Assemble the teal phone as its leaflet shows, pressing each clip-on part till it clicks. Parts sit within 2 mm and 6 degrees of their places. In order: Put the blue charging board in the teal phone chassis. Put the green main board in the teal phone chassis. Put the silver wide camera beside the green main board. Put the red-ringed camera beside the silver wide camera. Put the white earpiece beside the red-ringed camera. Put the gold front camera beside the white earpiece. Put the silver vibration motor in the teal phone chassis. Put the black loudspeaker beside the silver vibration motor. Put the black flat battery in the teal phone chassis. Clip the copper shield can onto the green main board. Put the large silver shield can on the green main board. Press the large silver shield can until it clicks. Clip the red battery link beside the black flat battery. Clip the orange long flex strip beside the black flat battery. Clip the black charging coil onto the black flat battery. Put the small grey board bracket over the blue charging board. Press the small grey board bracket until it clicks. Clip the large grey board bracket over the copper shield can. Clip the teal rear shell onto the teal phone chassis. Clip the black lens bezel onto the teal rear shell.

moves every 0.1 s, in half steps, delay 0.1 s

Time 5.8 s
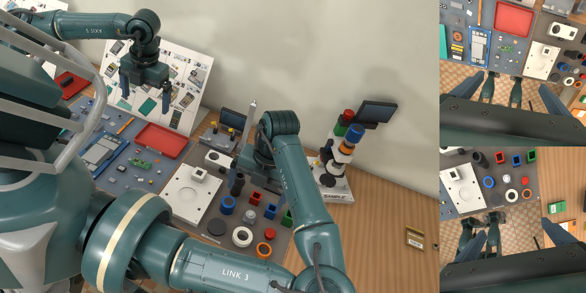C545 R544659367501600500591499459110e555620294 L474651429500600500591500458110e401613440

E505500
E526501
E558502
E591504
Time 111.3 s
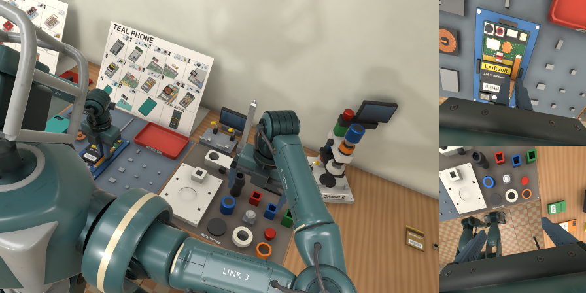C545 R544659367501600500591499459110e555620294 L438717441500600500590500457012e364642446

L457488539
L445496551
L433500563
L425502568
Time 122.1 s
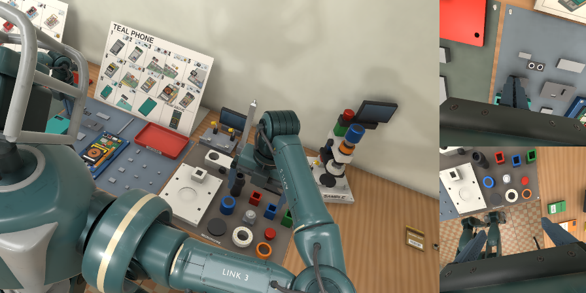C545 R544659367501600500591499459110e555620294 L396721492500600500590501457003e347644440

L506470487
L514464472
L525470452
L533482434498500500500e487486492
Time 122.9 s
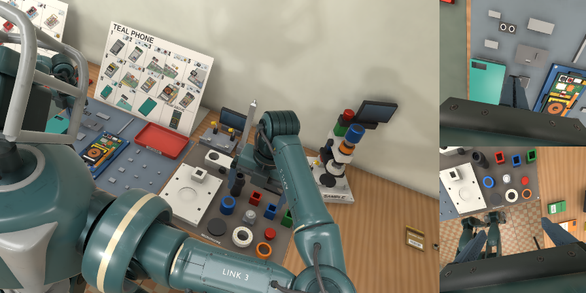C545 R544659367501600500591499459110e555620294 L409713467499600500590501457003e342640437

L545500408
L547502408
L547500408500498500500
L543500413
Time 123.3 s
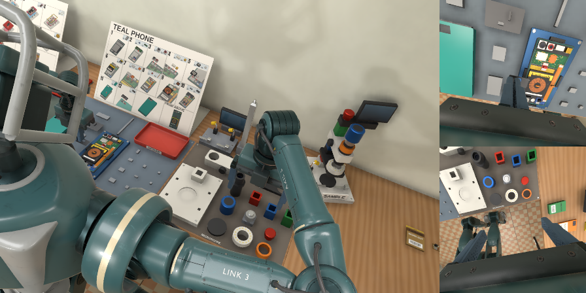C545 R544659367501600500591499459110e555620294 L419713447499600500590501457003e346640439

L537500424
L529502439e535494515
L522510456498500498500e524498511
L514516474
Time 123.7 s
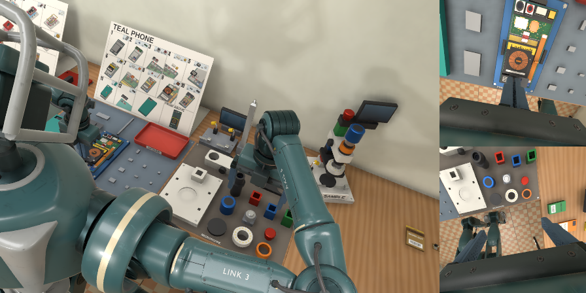C545 R544659367501600500591499459110e555620294 L425714433500600500590501457003e353640443

L506516487
L501512496
L500508500
hold
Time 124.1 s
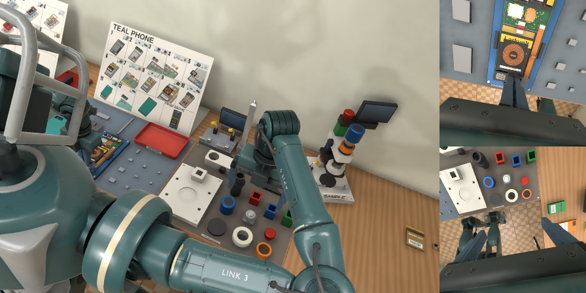C545 R544659367501600500591499459110e555620294 L426717431500600500590500457003e355642443

hold
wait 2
L500504500
L500510500
hold
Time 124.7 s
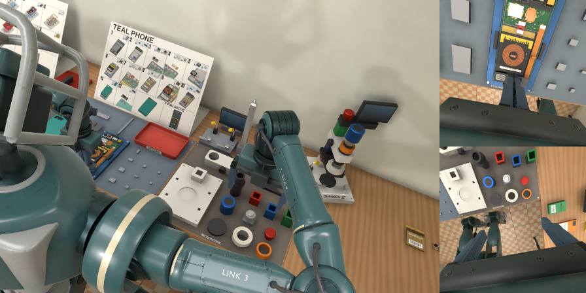C545 R544659367501600500591499459110e555620294 L426718431500600500590500457003e355642443

L500504500
hold
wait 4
L500502500500500500510
L500502500500500500507
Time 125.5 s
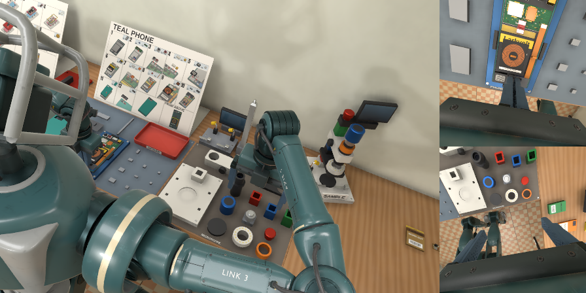C545 R544659367501600500591499459110e555620294 L426718431500600500590500457005e355642443

hold
hold
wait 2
L500492500
L500486500
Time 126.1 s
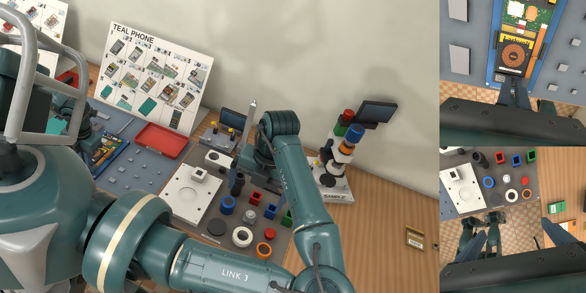C545 R544659367501600500591499459110e555620294 L426718431500600500590500457009e355642443

hold
L502500498500500500491
L508502485
L516500473
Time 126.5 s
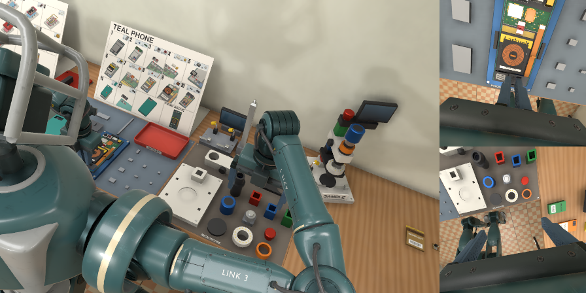C545 R544659367501600500591499459110e555620294 L427717430500600500591500457003e356642443

L511500482
L503502493
L500506500
L500510500
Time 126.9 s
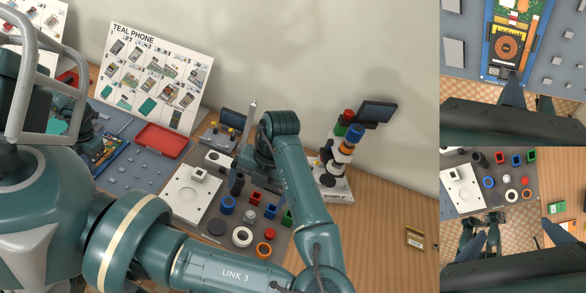C545 R544659367501600500591499459110e555620294 L429717427500600500590500457000e358643444

L500508500
hold
hold
L500502500
L500504500
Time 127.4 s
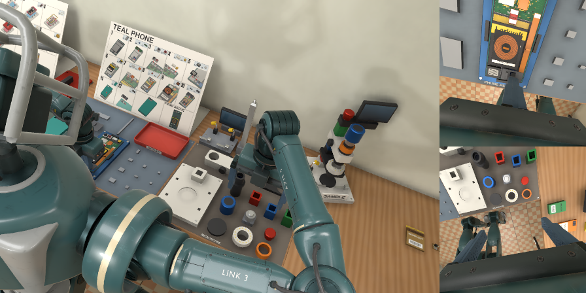C545 R544659367501600500591499459110e555620294 L429718427500600500590500457000e358643444

L500508500
L500510500
L500512500
L500516500
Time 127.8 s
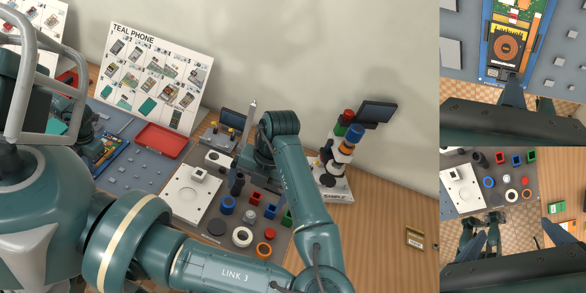C545 R544659367501600500591499459110e555620294 L429719427500600500590500457000e358644444

L500520500
L500524500
hold
hold
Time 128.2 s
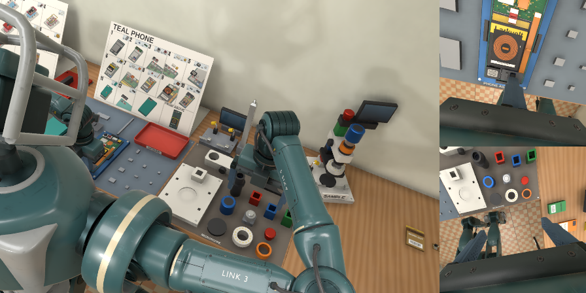C545 R544659367501600500591499459110e555620294 L429720427500600501590500457000e358644444

hold
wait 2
L500510500
L500498500
L500488500
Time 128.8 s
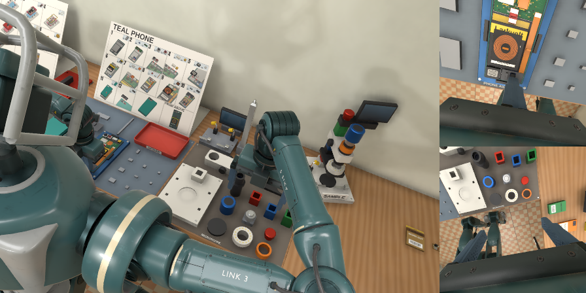C545 R544659367501600500591499459110e555620294 L429719427500600500591500457000e358644444

L500478502
L498476514
L495480531500500500513
L492488552
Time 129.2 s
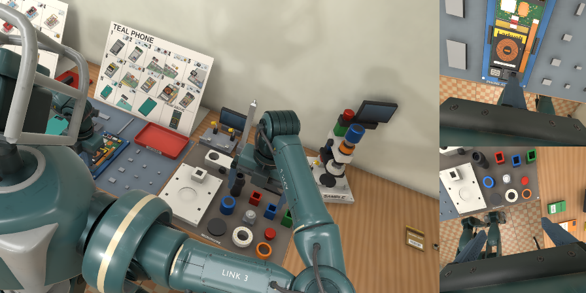C545 R544659367501600500591499459110e555620294 L428715431500600500591500458000e356642444

L490496568
L488500583e485492494
L487502589e493492497
L488500593
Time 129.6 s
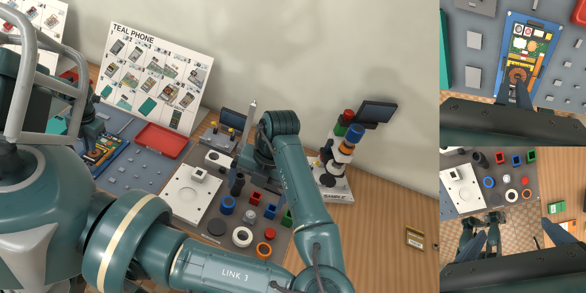C545 R544659367501600500591499459110e555620294 L426714448500600500590500457013e353640442

L486500595
L486500595
L486502593
L488506579
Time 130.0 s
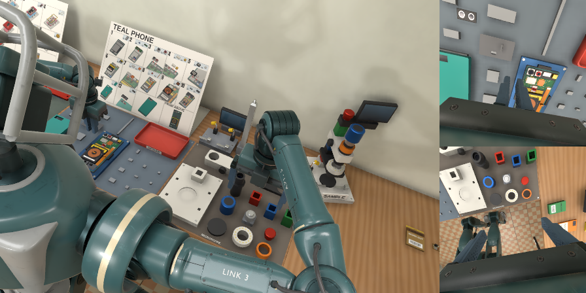C545 R544659367501600500591499459110e555620294 L423714469500600499590500457013e354641443

L491508562
L494512543
L496512529
L498508514
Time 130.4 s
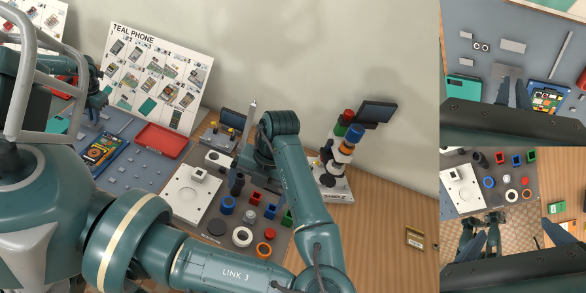C545 R544659367501600500591499459110e555620294 L421717480500600500590500457013e357643444

hold
hold
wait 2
L500510500
L500520500
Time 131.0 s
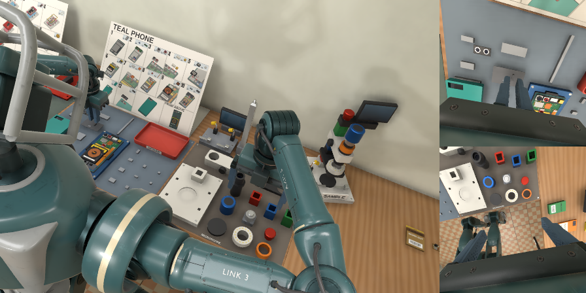C545 R544659367501600500591499459110e555620294 L421717480500600500590500457013e358643444

L500522500
L500518500
L500512500
L502506500
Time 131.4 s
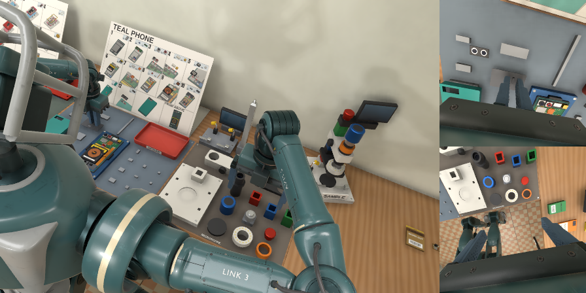C545 R544659367501600500591499459110e555620294 L421722480500600500590500457013e358645444

L502502500
hold
L500500500500500500487
hold
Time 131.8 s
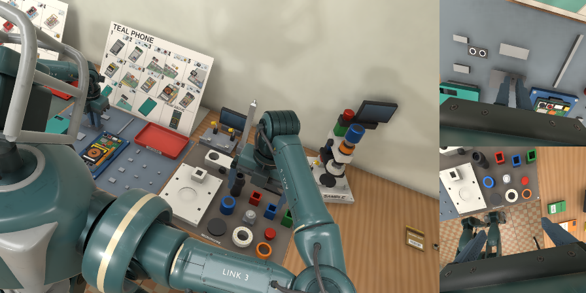C545 R544659367501600500591499459110e555620294 L421722480500600500590500457012e358645444

hold
hold
hold
hold
L500490500
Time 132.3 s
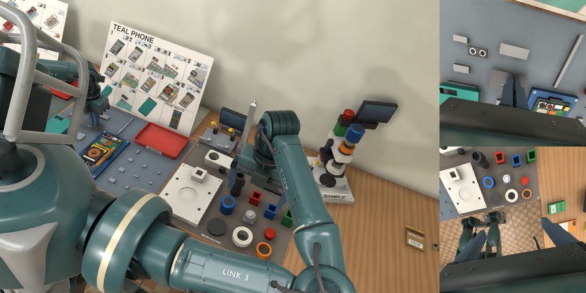C545 R544659367501600500591499459110e555620294 L421722480500600500590500457003e358645444

L502480498
L508470489
L516464475
L529470461e505480503
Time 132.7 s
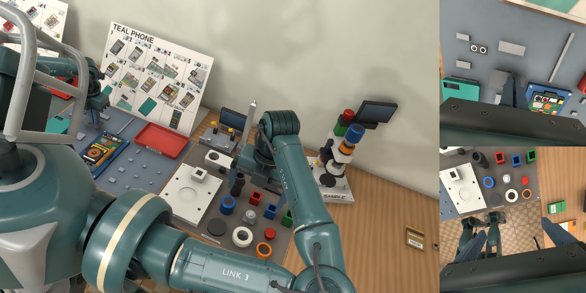C545 R544659367501600500591499459110e555620294 L423716477500600500590500457003e358643444

L539482448e515486504
L547494436e523490507
L550500430e528498508
L545498439e525500506
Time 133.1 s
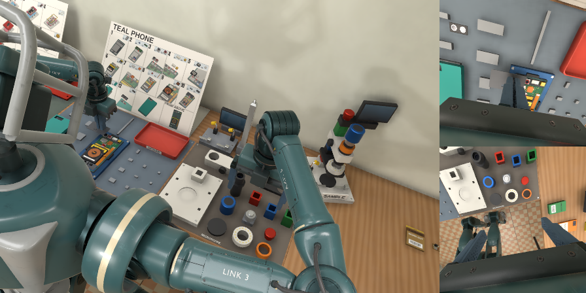C545 R544659367501600500591499459110e555620294 L433714464500600500590500457003e362640445

L537500450e525502506
L527508464e523500505
L517514477e515506504
L506516489e506510501
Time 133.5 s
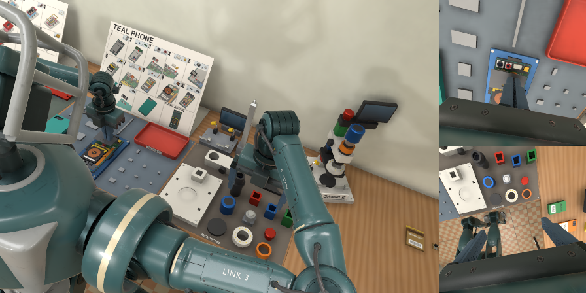C545 R544659367501600500591499459110e555620294 L439715455500600500591500457003e367641446

L502514498
hold
L500502500
hold
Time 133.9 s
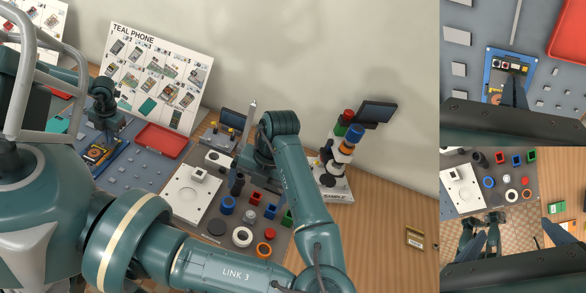C545 R544659367501600500591499459110e555620294 L439717455500600500590500457003e367642447

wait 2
L500504502
L500506502
L500508500
L500508500
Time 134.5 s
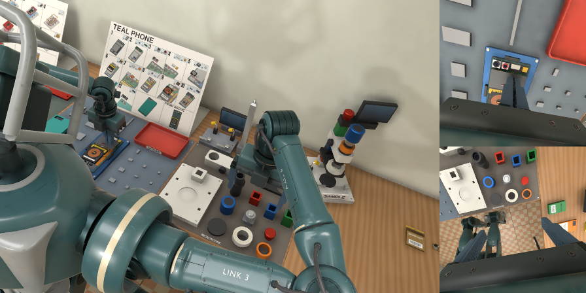C545 R544659367501600500591499459110e555620294 L439718455500600500590500457003e367642447

L500508500
L500510500
L500512500
L498516500
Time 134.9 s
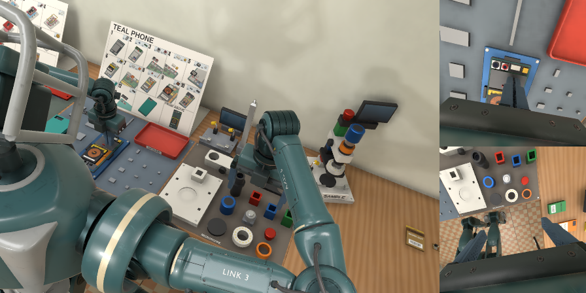C545 R544659367501600500591499459110e555620294 L439719455500600500590500457003e368643447

L498522500
L500524500
hold
hold
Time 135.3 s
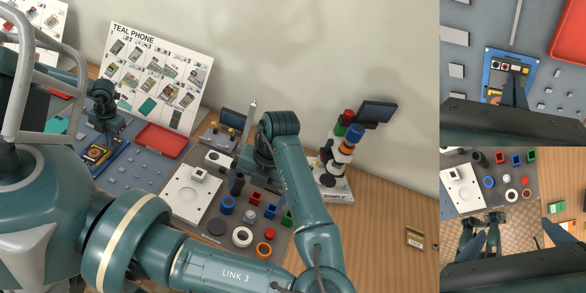C545 R544659367501600500591499459110e555620294 L439719455500600500590500457003e368643447

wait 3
L500514500
L500504500500500500510
L500502500500500500507
hold
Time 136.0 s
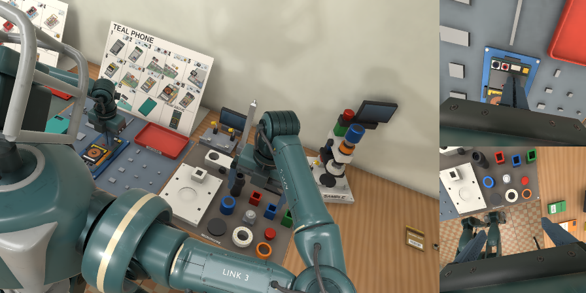C545 R544659367501600500591499459110e555620294 L439719455500600500590500457012e368643447

hold
hold
hold
L500490500
L498480500
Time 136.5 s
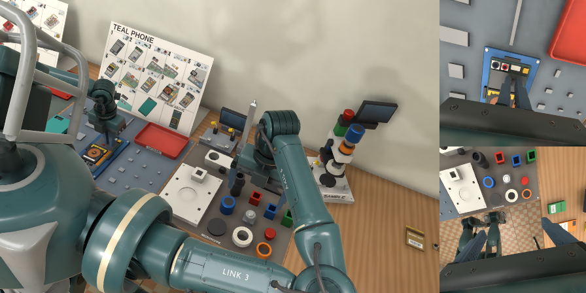C545 R544659367501600500591499459110e555620294 L439719455500600500590500457009e367643447

L484478502
L469480507500500500540
L451488509500500500540
L433496512500500500540
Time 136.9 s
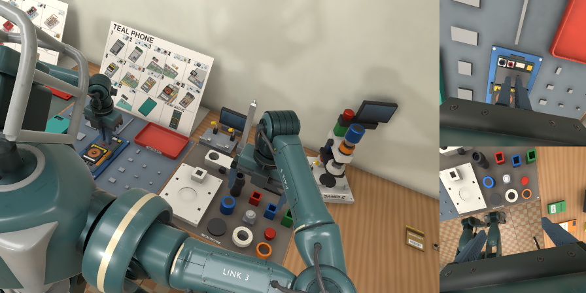C545 R544659367501600500591499459110e555620294 L434714456500600500590500457017e360641445

L417500515500500500540
L409500516498500500540
L405502514498500500540
L405502514500500502538e427494456
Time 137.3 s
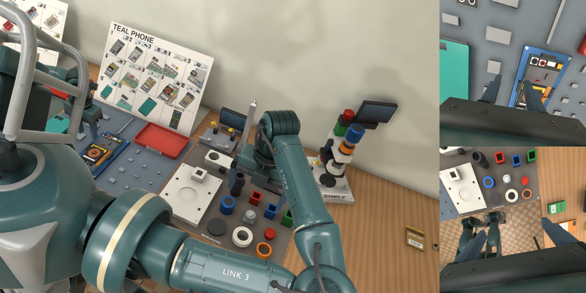C545 R544659367501600500591499459110e555620294 L416714459500600499591500458053e343641438

L405502516e433494456
L407500516
L419502514
L437506512
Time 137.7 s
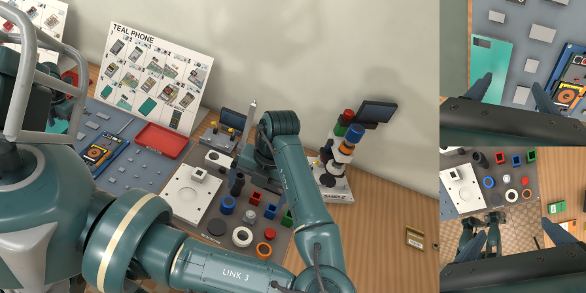C545 R544659367501600500591499459110e555620294 L395715463500600500591500458087e329641428

L457510509
L472512504
L486508502
hold
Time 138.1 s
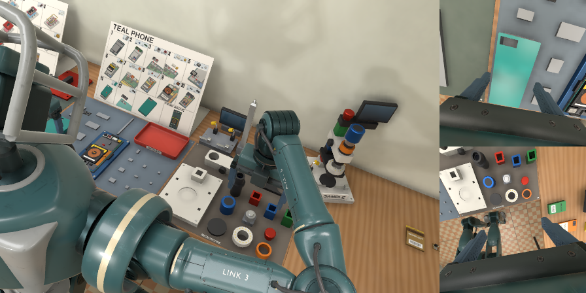C545 R544659367501600500591499459110e555620294 L386717464500600500590500457087e326642424

L500500500
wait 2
L500510500
L500520500
L500522502
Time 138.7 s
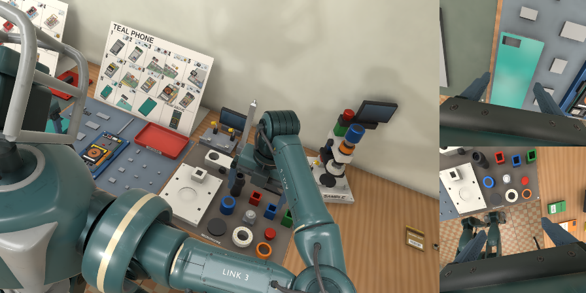C545 R544659367501600500591499459110e555620294 L386718464499600500591501457087e326642424

L500518500
L500512500
hold
L500502500
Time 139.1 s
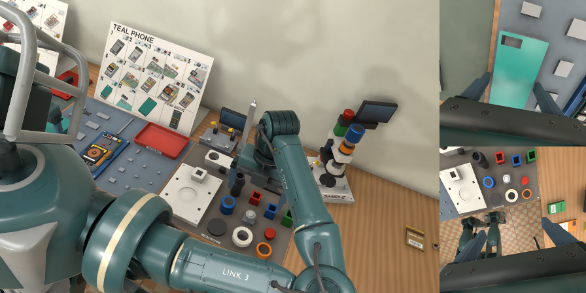C545 R544659367501600500591499459110e555620294 L386721464499600500591501458087e327643425

L500500500500500500483
L500500500
hold
hold
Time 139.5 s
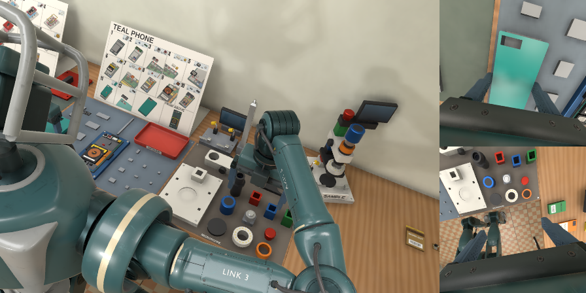C545 R544659367501600500591499459110e555620294 L386722464499600500591501457077e327643425

hold
hold
L500490500500500500490
L502480498
L513470494
